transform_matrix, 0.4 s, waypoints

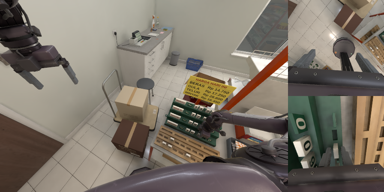R 300 -516 56, 0 0 -100, -76 65 0, 26. L 475 227 596, 0 0 -100, 0 -100 0, 110. Base. Head -14 48. Camera 132 -21 829, 65 -16 -74, -24 -97 0
right matrix: -0.651 -0.759 0.001 0.300 -0.759 0.651 0.001 -0.516 -0.001 0.000 -1.000 0.056; gripper: 0.026
left matrix: 1.000 0.001 -0.003 0.475 0.001 -1.000 0.001 0.227 -0.003 -0.001 -1.000 0.596; gripper: 0.110
base: 0.000 0.000 0.000
head: -0.239 0.836

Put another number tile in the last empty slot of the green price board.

right matrix: -0.651 -0.759 0.002 0.295 -0.759 0.651 -0.001 -0.510 -0.001 -0.002 -1.000 0.104
left matrix: 1.000 0.001 -0.002 0.474 0.001 -1.000 0.000 0.227 -0.002 0.000 -1.000 0.596
